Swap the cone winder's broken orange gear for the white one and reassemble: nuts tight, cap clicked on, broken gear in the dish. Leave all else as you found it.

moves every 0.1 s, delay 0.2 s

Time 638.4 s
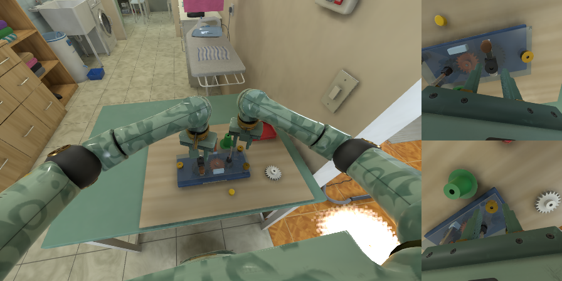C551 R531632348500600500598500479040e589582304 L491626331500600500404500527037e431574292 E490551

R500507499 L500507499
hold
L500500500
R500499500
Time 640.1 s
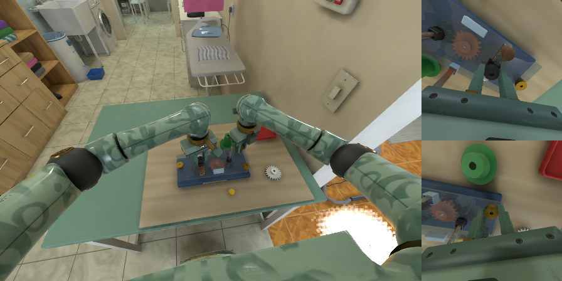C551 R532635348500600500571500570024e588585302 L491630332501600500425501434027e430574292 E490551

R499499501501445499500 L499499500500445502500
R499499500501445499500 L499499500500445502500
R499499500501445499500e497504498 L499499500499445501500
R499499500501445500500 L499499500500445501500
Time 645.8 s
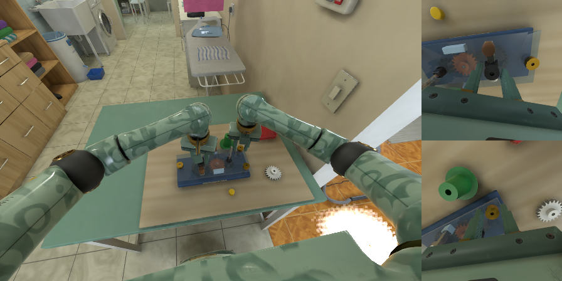C551 R531635348500600500598500480033e588584303 L492629331500600500404500526036e432576291 E490551

R500499500501500500467 L500499500500499500464
hold
hold
hold
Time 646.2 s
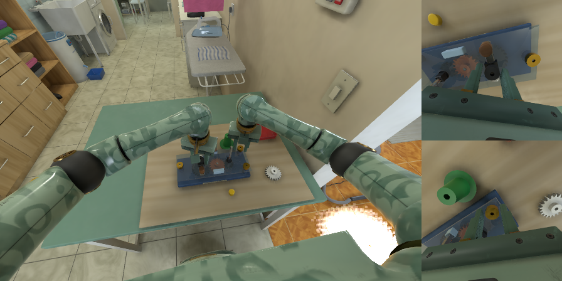C551 R532635348500600500598500478025e588584303 L491629332500600500404500527027e432576291 E490551

hold
R499500499500486500500 L500499499500486500500
R499500499500465500500 L500499499500465501500
R500499499500450500500 L500499499500450501500e500498501
R500500499500445499500 L500499499500445501500
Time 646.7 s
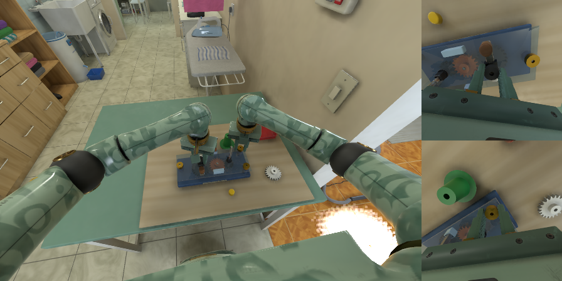C551 R532635348500600500600500492025e588584303 L491629332500600500401500514027e431576292 E490551

R500500499500444499500 L500499499500445501500
R500499499500445499500e497504498 L500499500500446502500
R500499499500445499500 L500499500500445502500
R500499499500445499500 L500499500500445502500
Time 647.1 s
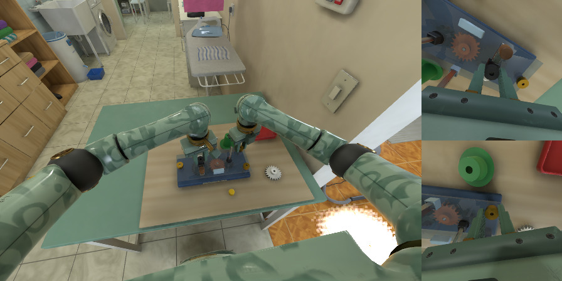C551 R531635348500600500582500557025e588584303 L491629332501600500414501448027e431575292 E490551

R500499499501445499500 L500499500500445501500
R500499500501445499500 L500499500500446501500
R500499500501445499500e498504498 L500499500499445501500
R501499500501445499500 L500499500499445501500
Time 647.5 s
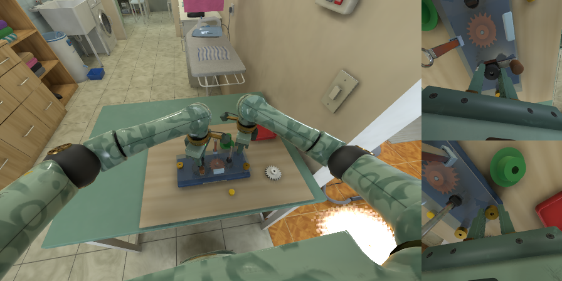C551 R531635348499600500508501600025e587586302 L492629332501600501486501401027e430572293 E490551

R501499500501445499500 L500499500500445501500
R500499500501445499500 L500499500500445501500e501496502
R500499500501445499500 L499499500499445501500
R500499500501445500500 L499498501500445501500
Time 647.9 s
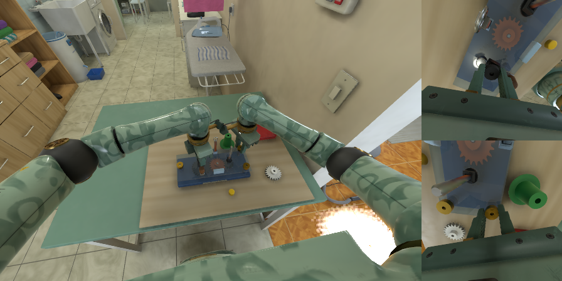C551 R532635348500600499434500575025e587587302 L492629332500600501561500421027e430569294 E490551

R500499501501445500500 L499498501500445501500
R500499501501446500500e498504497 L499498501500445501500
R500499501501446500500 L499498501500445501500
R500499501501445500500 L499498501500445501500
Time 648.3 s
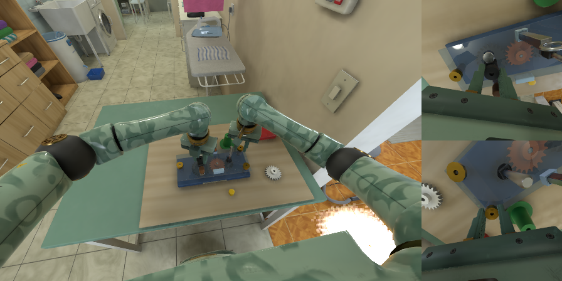C551 R531635348500600499400500506025e586587301 L491629332500600500599500487027e430567295 E490551

R500499501501445499500 L499498501500445501500
R500499501501445499500 L499498501500445502500
R499499501501459500500e498503498 L499498501500458502500
R499499500501480500500 L499498501500480501500
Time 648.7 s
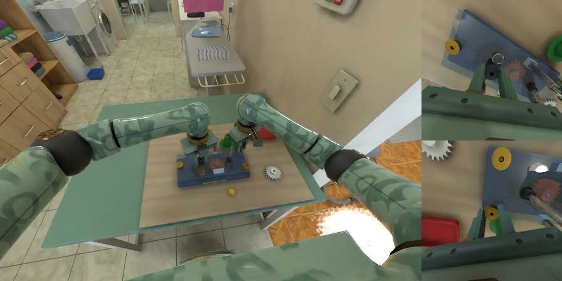C551 R532635348500600499426499433025e586588301 L491630332501600500578499562027e429564297 E490551

hold
hold
L500500500500500500500
hold
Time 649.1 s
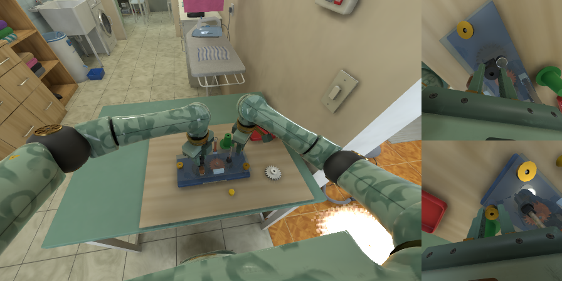C551 R532635348500600499447499415025e585589300 L491630331501600500558500581027e429563297 E490551

hold
hold
L500500500500500500500
hold
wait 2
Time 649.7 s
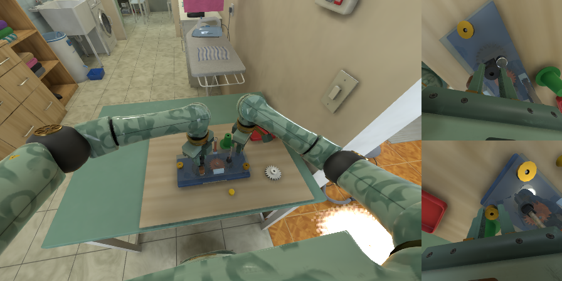C551 R532635348500600499447499415025e585589301 L491630331501600500557499582027e429563297 E490551

R499500500501500500510 L500500500500501500510
R499500500501500500509 L500500500500501500509
R500500500501501500500
R500499500500516500500 L500499499499516501500
R500499499500537500500 L499498500499538501500
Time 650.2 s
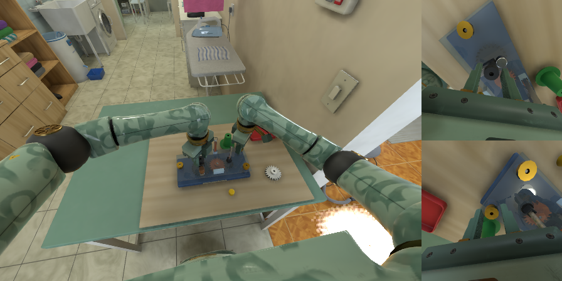C551 R531635348500600500447500415034e586589300 L491630332501600500558499582036e429563297 E490551

R500499499500551500500 L499498500500552500500
R500500500500555501500 L500499500500555499500
R500500500500555501500e500500500 L500500499500555499500
R500499500500555500500 L500500499500555500500
